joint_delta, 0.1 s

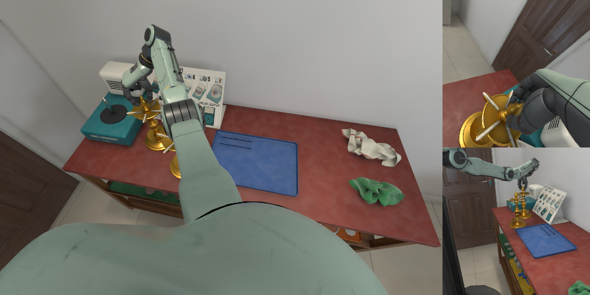R joints -47 65 39 39 -98 -78, 471 614 280, -2 2 -100, -68 73 3, 26, tips 19 32 149, 31 78 150, 8 77 150, -13 49 80. Torso joints 657. Base. Head 28 57. Camera 92 34 844, 48 26 -84, 47 -88 0

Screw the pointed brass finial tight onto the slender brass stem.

R500500500500500500482t501511498i499495499m500497499r500500496 B500500500
